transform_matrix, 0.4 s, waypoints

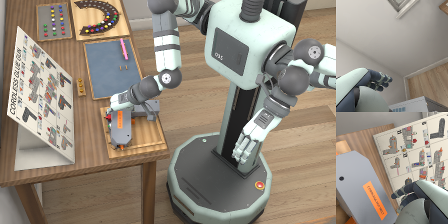R 482 -148 94, -25 -33 -91, 81 -59 -1, 48, tips 13 -2 105, 13 81 105, 5 37 62, -8 34 55. L 423 313 301, -1 -1 -100, -100 0 1, 81, tips 13 10 103, 18 -89 104, 3 -90 105, -11 -90 102. Base. Camera 1032 613 1096, -49 -48 -73, -73 68 4
right matrix: 0.528 0.811 -0.254 0.482 0.741 -0.585 -0.329 -0.148 -0.415 -0.014 -0.910 0.094; gripper: 0.048; thumb: 0.013 -0.002 0.105; index: 0.013 0.081 0.105; middle: 0.005 0.037 0.062; ring: -0.008 0.034 0.055
left matrix: 0.000 -1.000 -0.009 0.423 -1.000 0.000 -0.006 0.313 0.006 0.009 -1.000 0.301; gripper: 0.081; thumb: 0.013 0.010 0.103; index: 0.018 -0.089 0.104; middle: 0.003 -0.090 0.105; ring: -0.011 -0.090 0.102
base: 0.000 0.000 0.000

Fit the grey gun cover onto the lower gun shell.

right matrix: 0.531 0.810 -0.248 0.478 0.742 -0.586 -0.326 -0.152 -0.410 -0.011 -0.912 0.097; gripper: 0.047
left matrix: -0.002 -1.000 -0.001 0.418 -1.000 0.002 -0.001 0.308 0.001 0.001 -1.000 0.306
base: -0.001 0.005 -0.003
